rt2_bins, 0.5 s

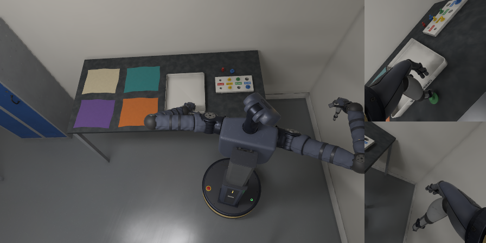R 373 -483 336, 0 0 -100, 100 0 0, 96, tips 15 -12 123, 21 106 124, 4 106 125, -13 107 122, -28 104 102. L 300 411 81, 1 -1 -100, -100 2 -1, 40, tips 15 -19 125, 24 -75 125, 7 -74 125, -10 -40 66, -21 -39 59. Base. Camera -574 76 1734, 42 21 -88, 27 -96 -9

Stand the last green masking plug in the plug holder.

0 128 128 128 128 128 128 0 128 128 128 128 128 128 128 128 128 128 128 128 128 128 128 104 145 107 129 129 134 147 128 128 128 128 128 128 128 128 128 128 128 128 128 128 128 128 128 128
